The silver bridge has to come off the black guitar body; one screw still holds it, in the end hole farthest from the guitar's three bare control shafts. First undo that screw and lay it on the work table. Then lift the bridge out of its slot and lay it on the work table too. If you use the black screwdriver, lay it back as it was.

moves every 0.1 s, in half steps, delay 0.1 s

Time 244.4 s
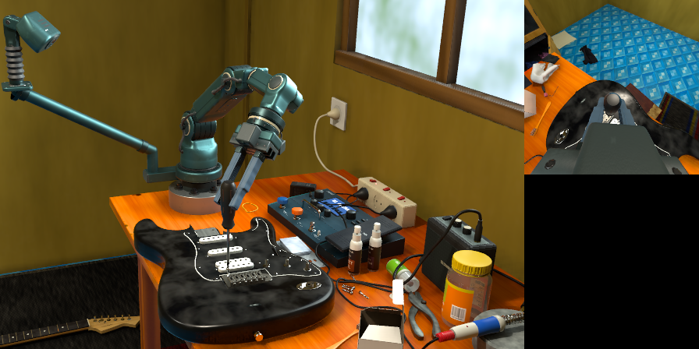C520 R490611520460574446419500559023

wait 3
R500502500500502500500
R500510500
R500516500500498500500
R502514501500482500500
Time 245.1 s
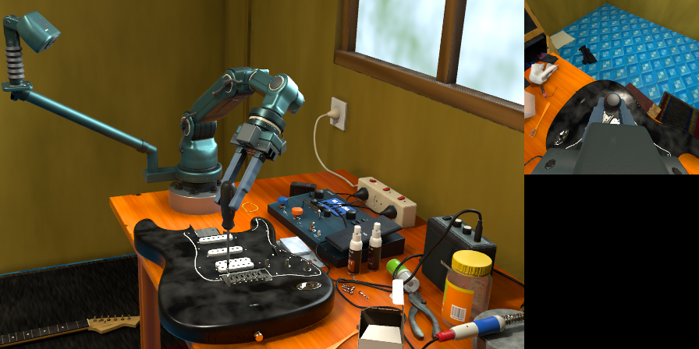C520 R490612520460574446420500559023

R505510503500464500500
R507510504500444500500
R506510506503428499500
R506510506503422499500
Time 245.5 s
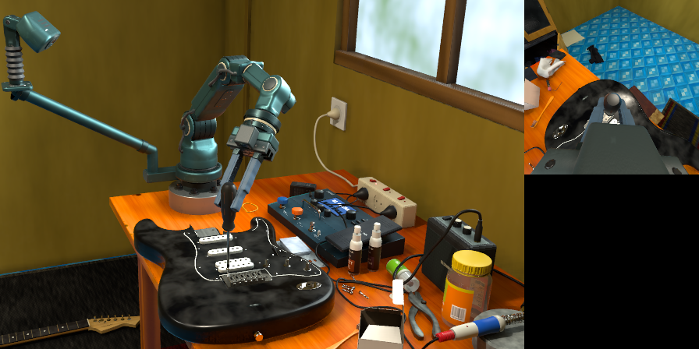C520 R491612521469573440411500546023

R506512506506422499500
R503512507506430499500
R503512507507440500500
R501512506506448502500
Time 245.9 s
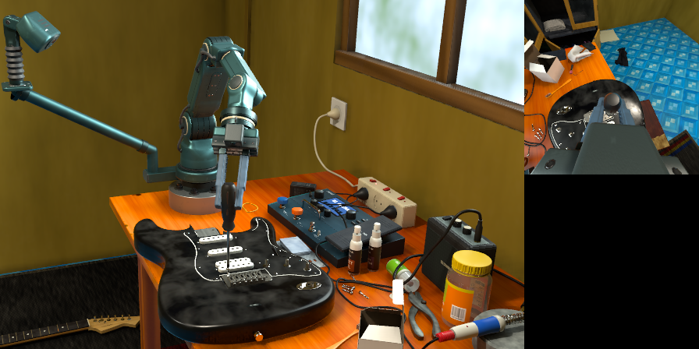C520 R492612520497573432400500505023

R501512506506452502500
R500512507506454502500
R500512507505452503500
R501512506507448504500
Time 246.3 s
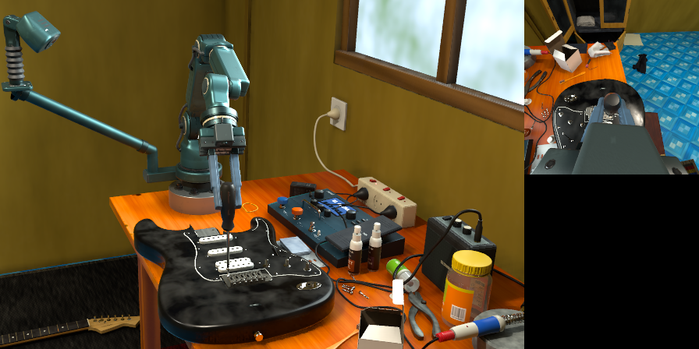C520 R492612521518573434403501474023

R501512506506442506500
R501512506506434506500
R503510507504426505500
R503510507504424505500
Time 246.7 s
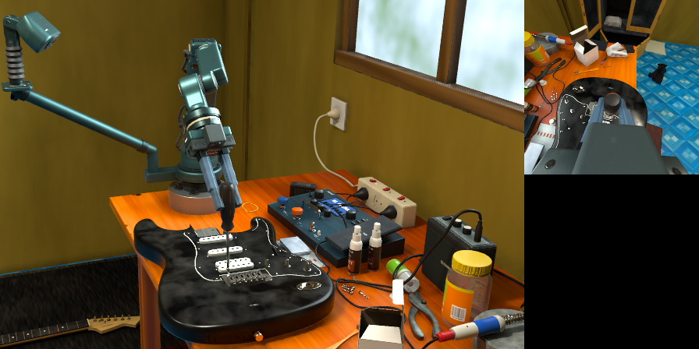C520 R492612521538573443416501446023

R501510506502426504500
R502508504
R504502501502484504500
R505496496501522506500
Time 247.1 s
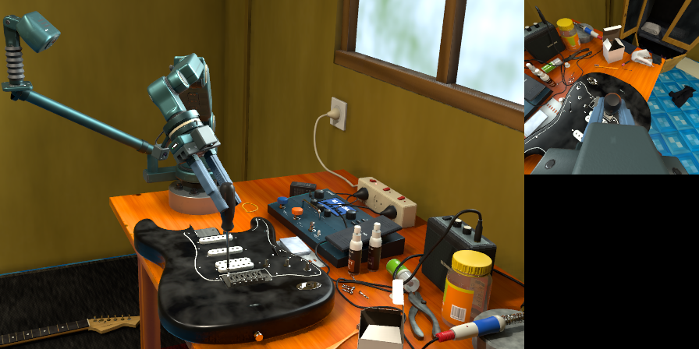C520 R493612521555573460440501420023

R503492495502548504500
R498490496501564503500
R495492497500568500500
R494496498500564500500
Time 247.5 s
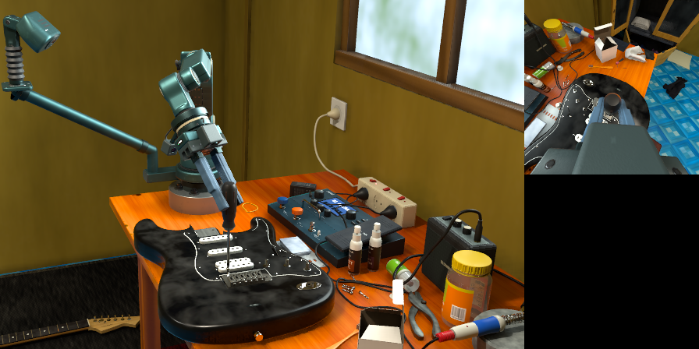C520 R493611520544575450425500434023

R496498499498558499500
R496498499498552499500
R498498499498546499500
R498498499500544500500
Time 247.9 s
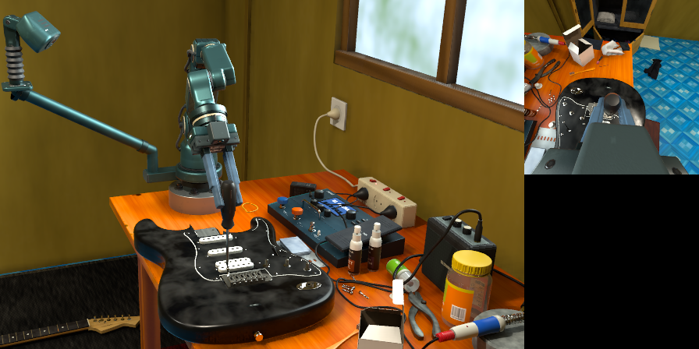C520 R492611520522575437406499467023

R498498499500542500500
R496498499500542500500
R496498499498544499500
R496500499498552499500
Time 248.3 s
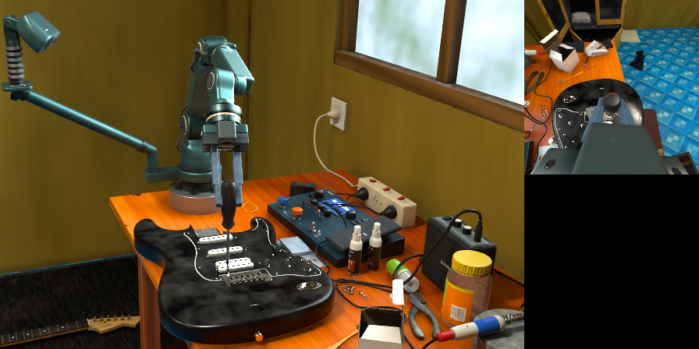C520 R492611520506575434401499490023

R496500499498560499500
R494498501498568499500
R494498501498574499500
R494498501498572499500
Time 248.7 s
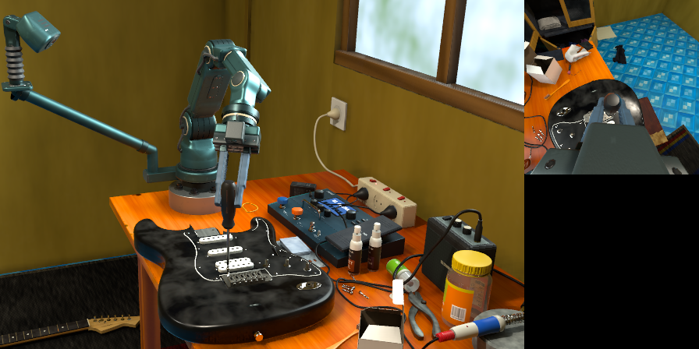C520 R491611520484575435403499523023

R494500501498566499500
R496502502500552500500
R498502503500532500500
hold
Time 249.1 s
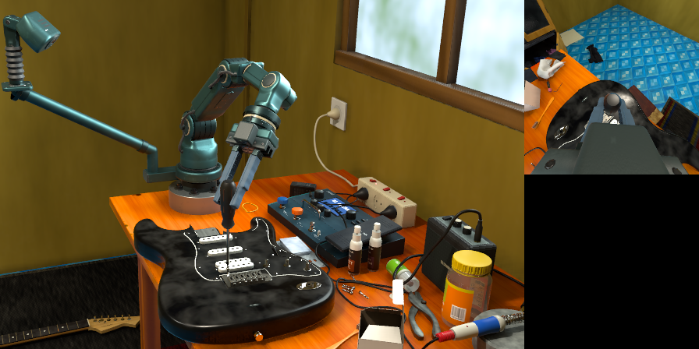C520 R490611520464574443416500553023

hold
hold
hold
R500502500
R500504500
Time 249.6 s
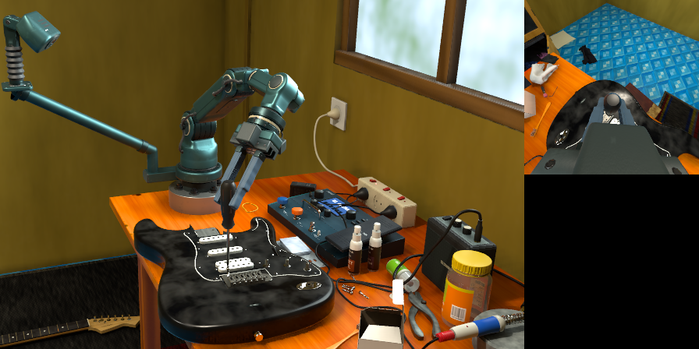C520 R490611520461574446419500559023

R499510502
R500514500500498500500
R503514502500482500500
R505510503502464501500
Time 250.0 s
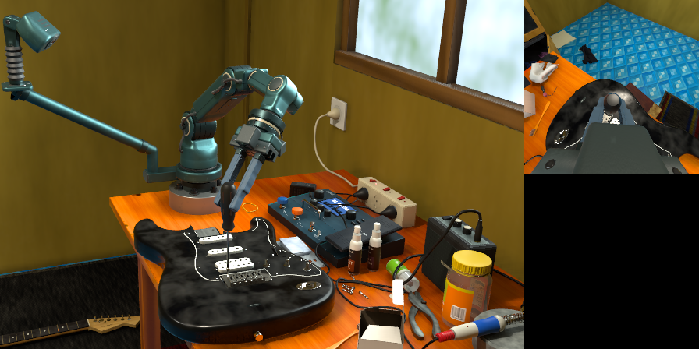C520 R490612521462574445418500557023

R507510504502444501500
R506510506503428499500
R506510506504422498500
R506512506506422499500
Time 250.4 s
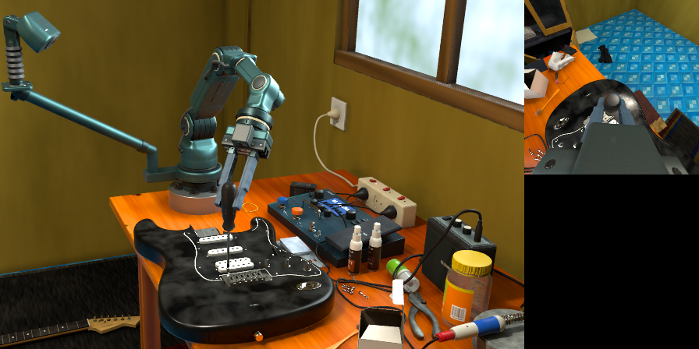C520 R491612521483573434403500525023

R504510505504432501500
R503512507504440501500
R501512506506448502500
R501512506506452502500
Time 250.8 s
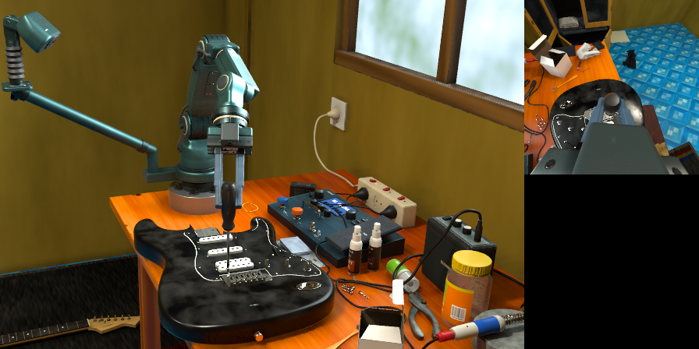C520 R492612521505573432400500493023

R501512506506452502500
R501512506505450503500
R501512506507446504500
R502512504507442504500
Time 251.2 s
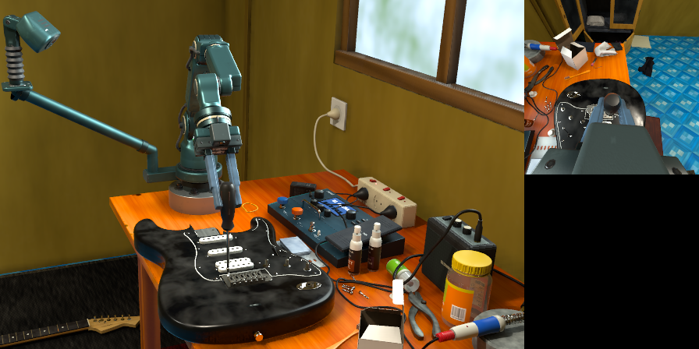C520 R492612521525573436407501464023

R504512505504432505500
R503510507504424505500
R503510507502422504500
R501510506502428504500
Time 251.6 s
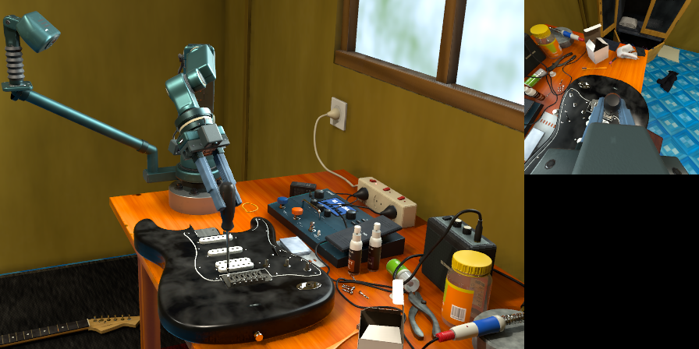C520 R493612521544573448423500436023

R502508504502456504500
R506502499502488504500
R505496496502524504500
R503492495502550504500
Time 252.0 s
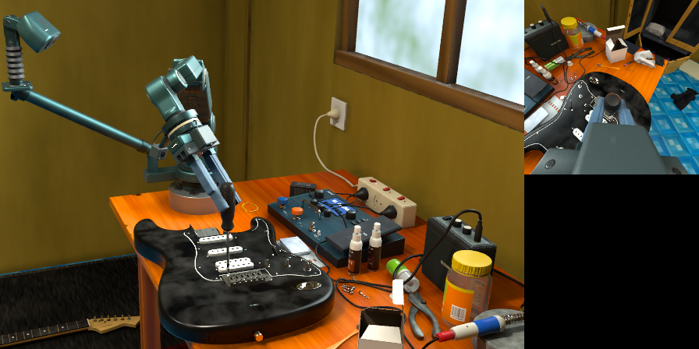C520 R493612521553574459439500421023

R499490494501564503500
R495492497500568500500
R494496498500564500500
R496498499498558499500
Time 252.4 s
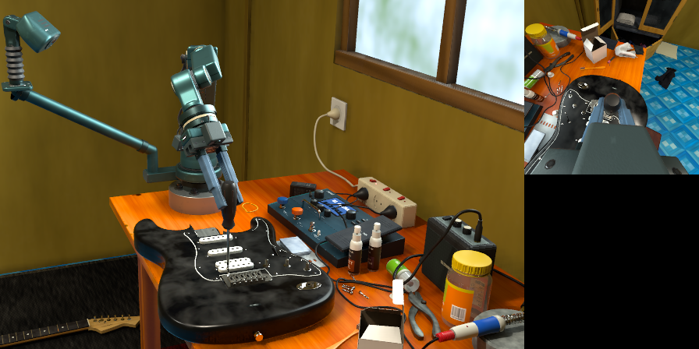C520 R493611520535575444416500446023

R497498498498552499500
R498498499498546499500
R498498499500544500500
R497498501500542500500
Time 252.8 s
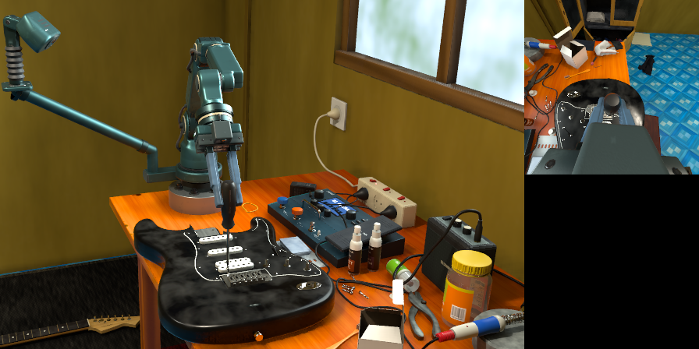C520 R492611520518575436404500473023

R496498499500544500500
R496498499498546499500
R496500499498554499500
R496500499498562499500
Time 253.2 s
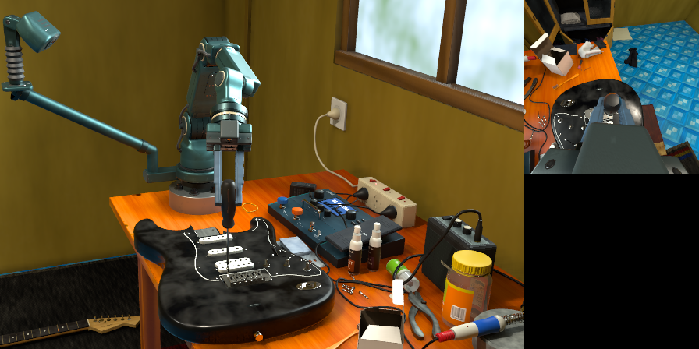C520 R492611520501575434400499497023

R494498501498568499500
R494498501498574499500
R494498501498572499500
R494500501500564500500
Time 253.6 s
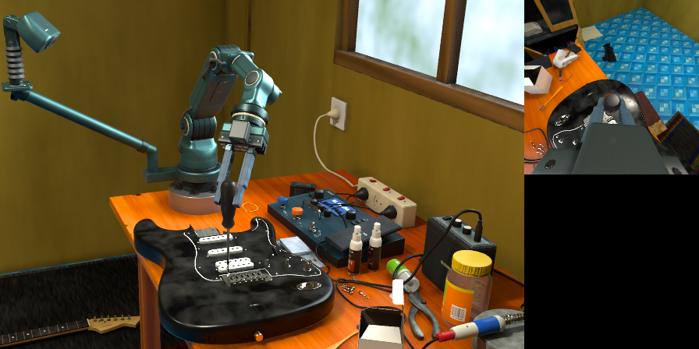C520 R491610520476575438406500535023

R496502502499548502500
R498502503500528500500
hold
hold
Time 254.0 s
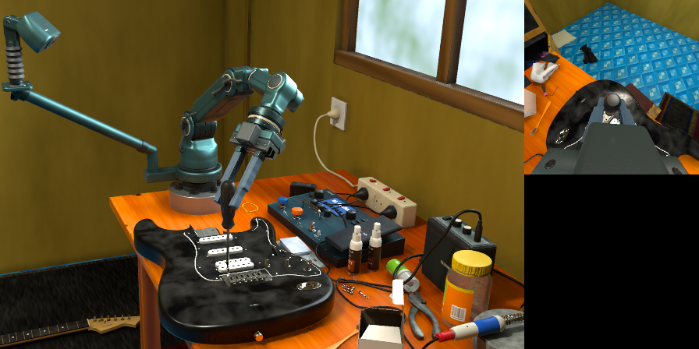C520 R490611520461575446419500559023

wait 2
R500502500
R500504500
R500510500
R500516500500498500500
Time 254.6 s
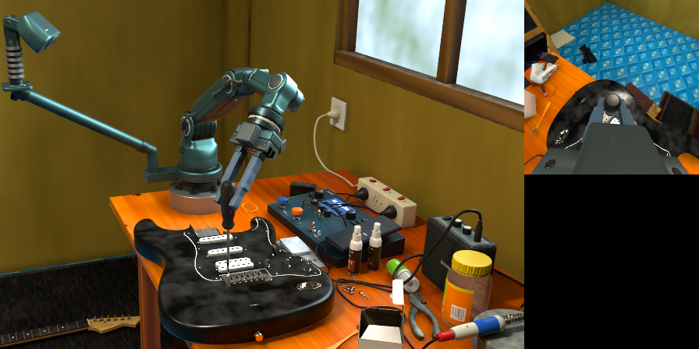C520 R490611520461575446419500559023

R502514501500484500500
R505510503500466500500
R507510504502446501500
R507510504503432499500
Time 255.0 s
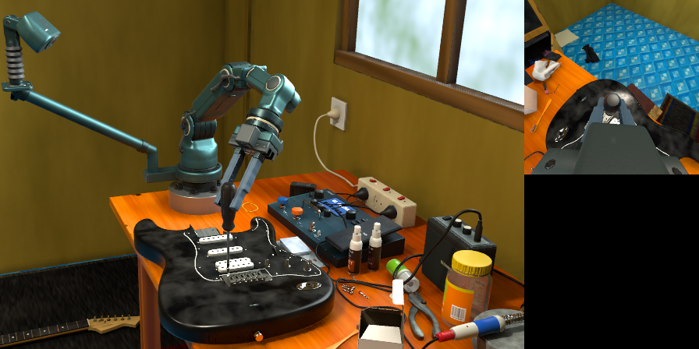C520 R491612521467574442413500550023

R506512506503424499500
R504512505506424499500
R504512505506432499500
R503512507506440499500
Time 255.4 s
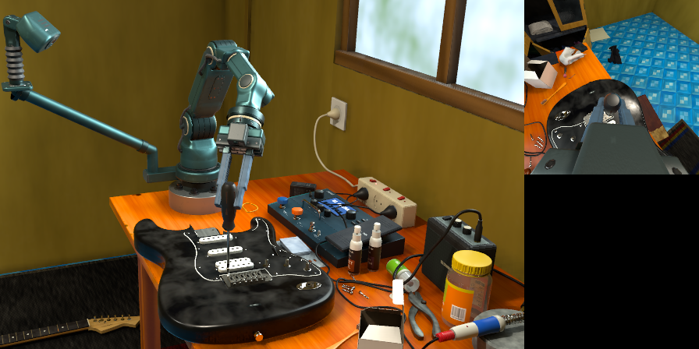C520 R492612521489573433401500516023

R501512506504448501500
R501512506506452502500
R501512506506454502500
R501512506505454503500
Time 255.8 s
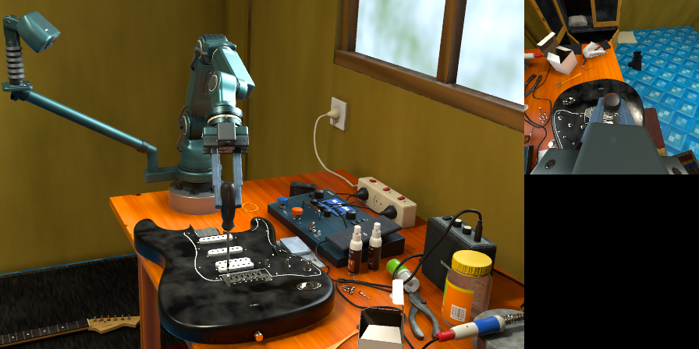C520 R492612520513573433402501482023

R501512506505450503500
R501512506507446504500
R501512506506438506500
R503512507504430505500
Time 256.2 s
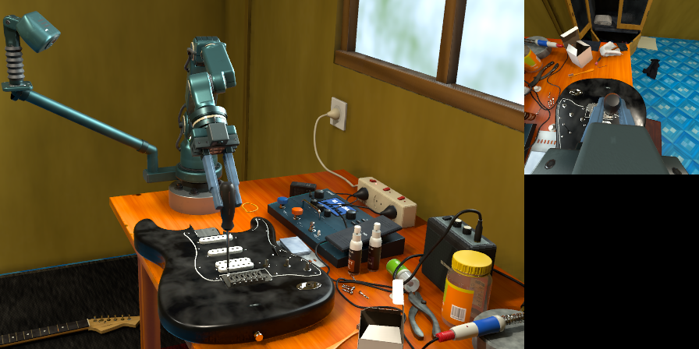C520 R492612521528573438408501460023

R503512507504426505500
R503510507502428504500
R503506502502456504500
R506502499502492504500
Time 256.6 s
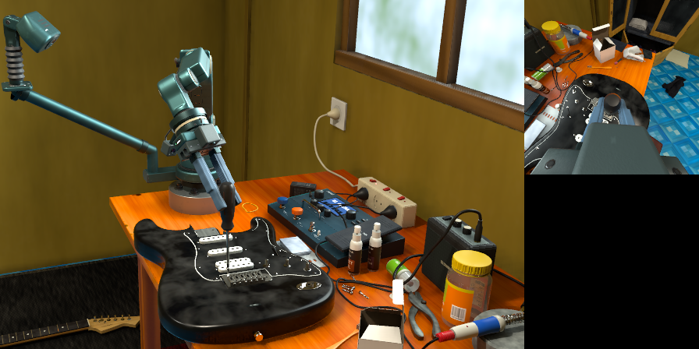C520 R493612521550574455433501426023

R505496496502532504500
R502492494502558504500
R498490496501568503500
R495492497500568500500
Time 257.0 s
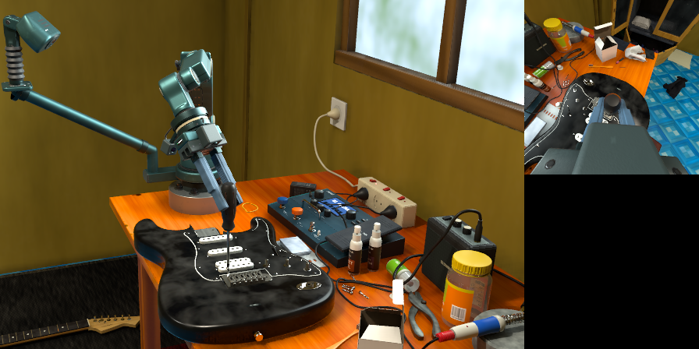C520 R493611520541576449422500438023

R496496499498562499500
R496498499498556499500
R497498498498552499500
R498498499500548500500
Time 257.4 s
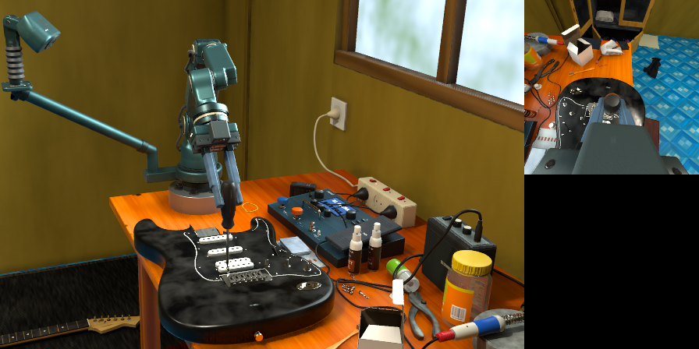C520 R492611520520575438405499468023

R498498499498548499500
R497498501498550499500
R496500499498556499500
R494500501500564500500
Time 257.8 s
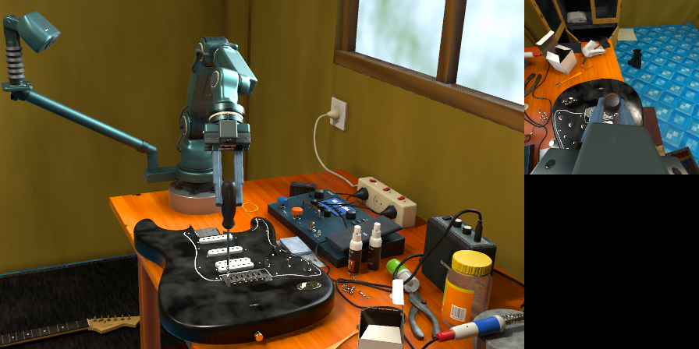C520 R492610520505575434400499492023

R493498500498572499500
R493496500498578499500
R493498500498574499500
R496500502498566499500
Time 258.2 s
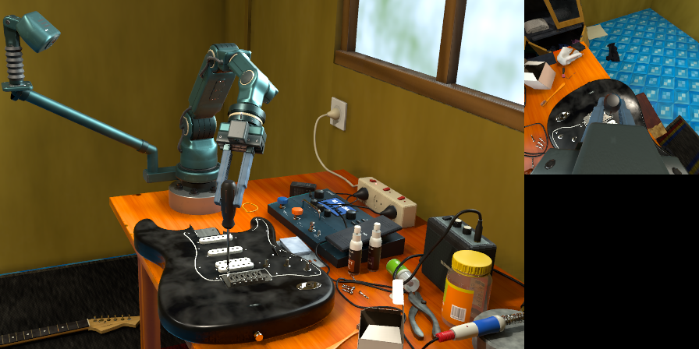C520 R491610520477575438406499535023

R498502503498550499500
hold
R499500502500512500500
hold
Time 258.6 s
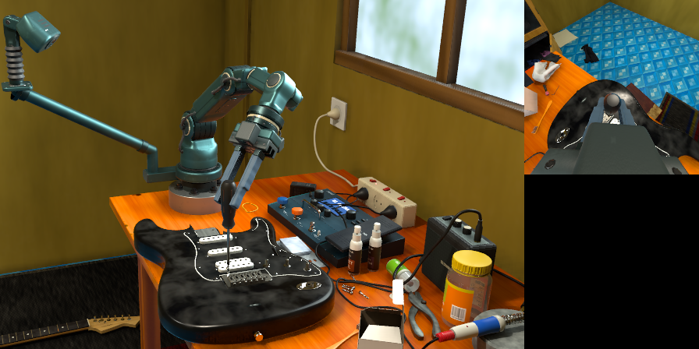C520 R490611520461575446419500559023

hold
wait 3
R499500502
hold
R499504502
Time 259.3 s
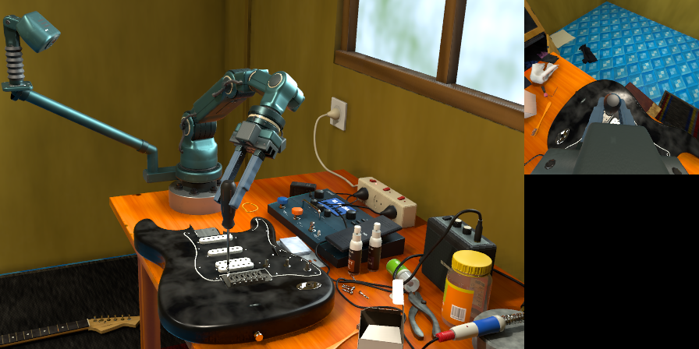C520 R490611520461575447419500559023

R500510500
R500516500500498500500
R502514501500482500500
R505510503502464501500
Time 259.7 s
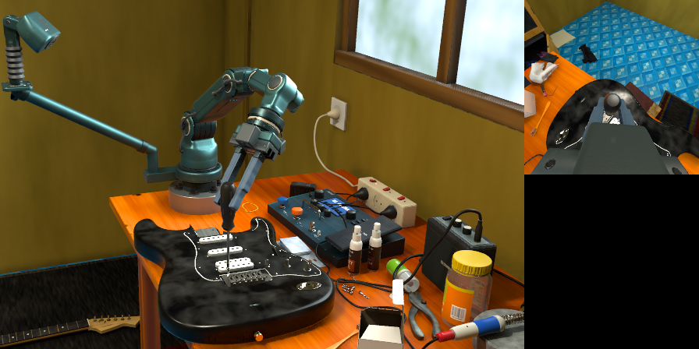C520 R490612521462575446419500558023

R507510504502444501500
R507510504503432499500
R506512506503426499500
R504512505506426499500
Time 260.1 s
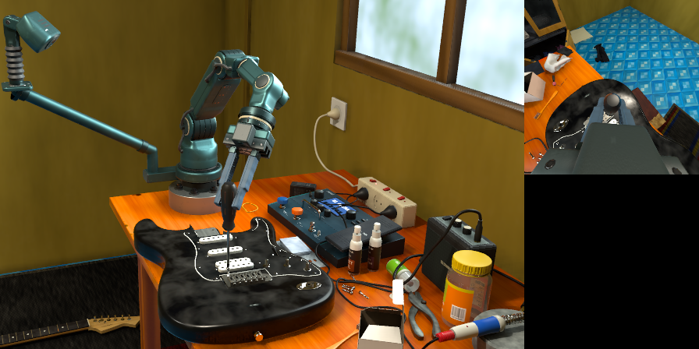C520 R491612521479574436405500531023

R504512505504432501500
R502512504504440501500
R501512506506446502500
R501512506506450502500
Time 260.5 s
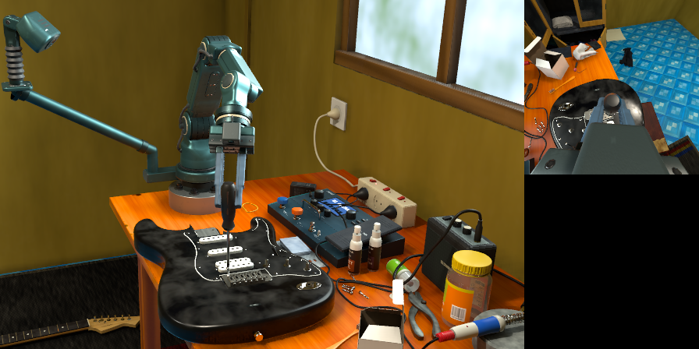C520 R492612521504574432400500495023

R501512506506452502500
R501512506505452503500
R501512506507450504500
R501512506507444504500
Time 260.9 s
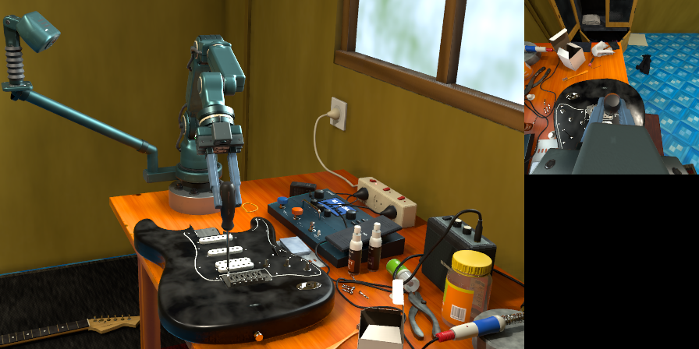C520 R492612521522573436405501469023

R503512507504436505500
R503512507504428505500
R503512507504426505500
R502510504504432505500
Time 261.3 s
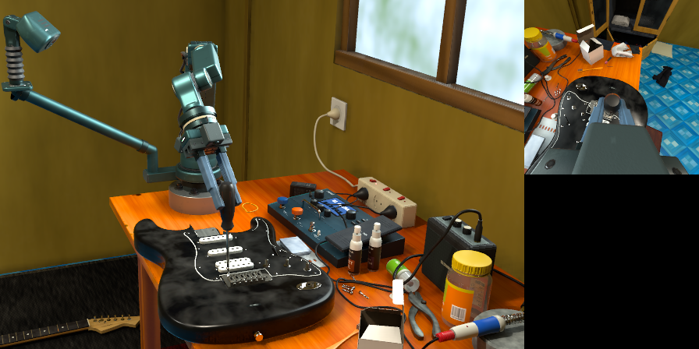C520 R492612521542574447421501439023

R503506502502462504500
R506500499502496504500
R503496495502534504500
R501492496502558504500
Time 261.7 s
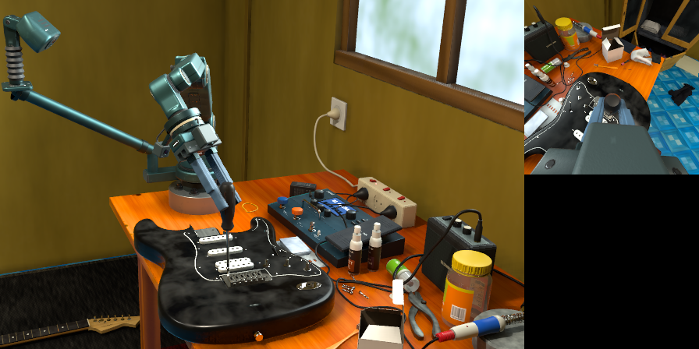C520 R493612521550575456434500425023

R498490496501570503500
R494492498500570500500
R497496498498562499500
R496498499498556499500
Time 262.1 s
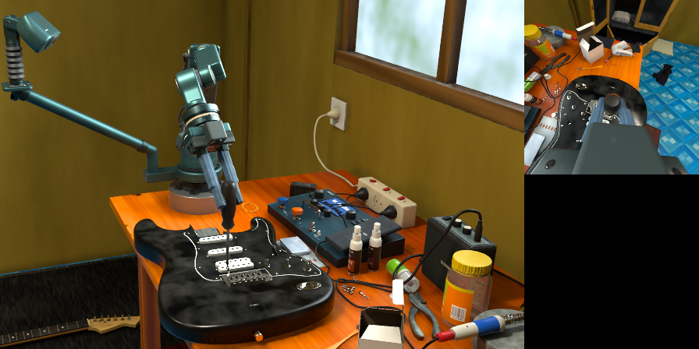C520 R492611520529576442411500455023

R498498499498550499500
R498498499500548500500
R497498498498548499500
R496498499498552499500
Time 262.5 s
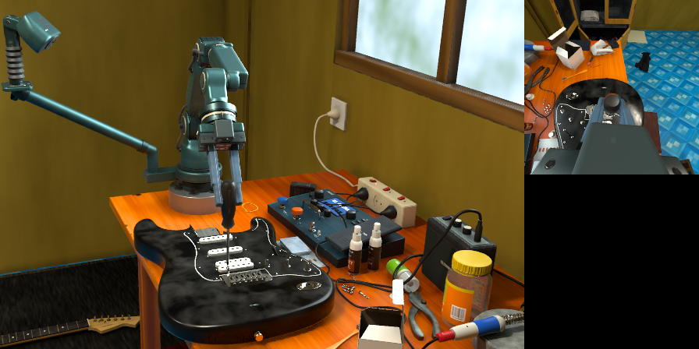C520 R492610520513576436402499479023

R496500499498558499500
R494500501500566500500
R493498500498574499500
R493498500498578499500
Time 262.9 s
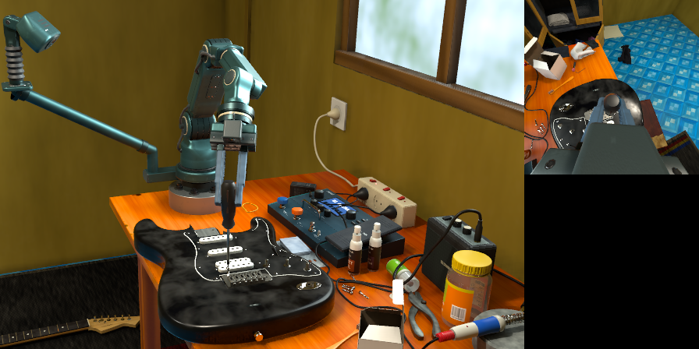C520 R491611520490576436401499515023

R494498501498572499500
R496500502498564499500
R497500505500546500500
R498502503
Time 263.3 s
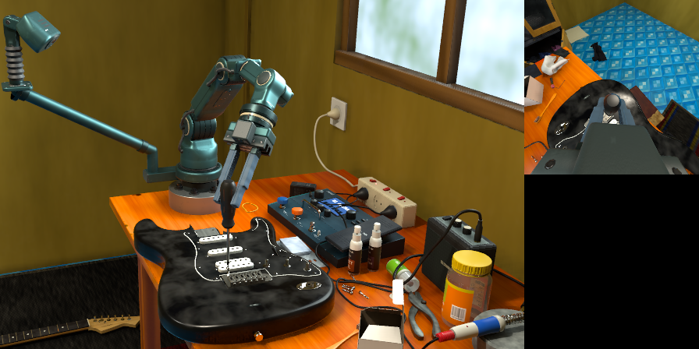C520 R490610520465575444415500553023

R499500502500510500500
R500500500
hold
hold
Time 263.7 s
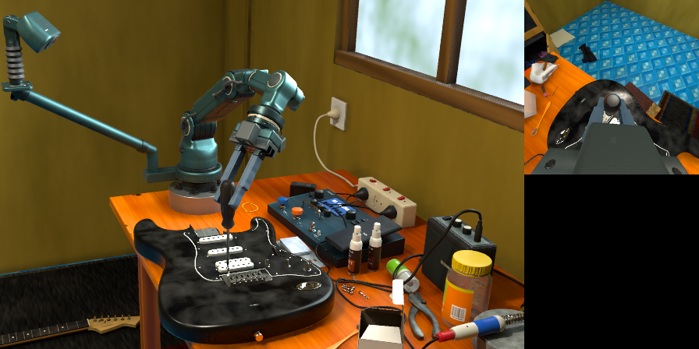C520 R490610520461575447419500559023

R500502500
R500504500
R500510500
R500516500
R499514502
R500512500
